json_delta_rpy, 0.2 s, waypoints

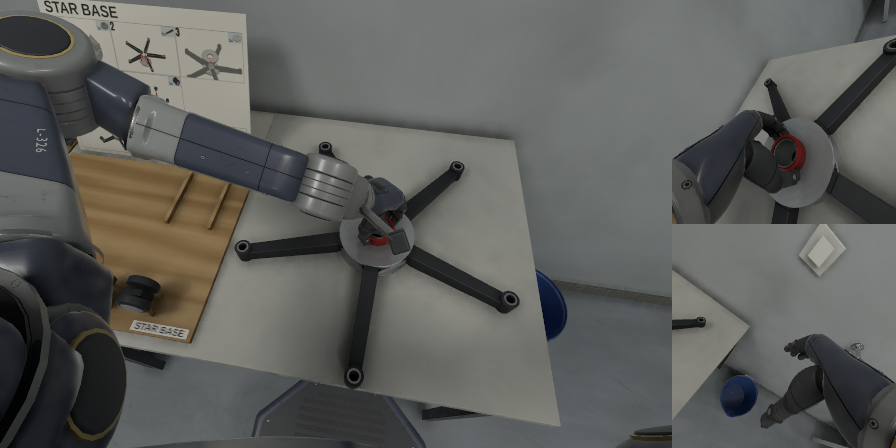R 463 -426 314, 0 0 -100, 100 0 0, 96, tips 15 -12 123, 21 106 124, 4 106 125, -13 107 122, -28 104 102. L 421 -17 55, 0 0 -100, -80 60 0, 51, tips 15 -13 124, 24 -79 125, 6 -80 125, -9 -41 57, -21 -41 53. Base. Head 9 58. Camera 100 10 572, 52 8 -85, 16 -99 0

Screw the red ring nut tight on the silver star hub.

{"right": {"position": {"x": 0.1, "y": -0.6, "z": -0.1}}, "left": {"position": {"x": -1.4, "y": 1.1, "z": -4.5}, "rotation": {"roll": -0.1, "pitch": 0.5, "yaw": -18.0}, "grip": 0.38, "thumb": {"thumb_x": 4.0, "thumb_y": -43.1, "thumb_z": -13.8}, "index": {"index_x": -2.4, "index_y": 22.8, "index_z": -4.9}, "middle": {"middle_x": -0.9, "middle_y": 22.0, "middle_z": -6.6}, "ring": {"ring_x": -1.0, "ring_y": -0.9, "ring_z": -0.7}, "little": {"little_x": 0.0, "little_y": -0.8, "little_z": -1.8}}}
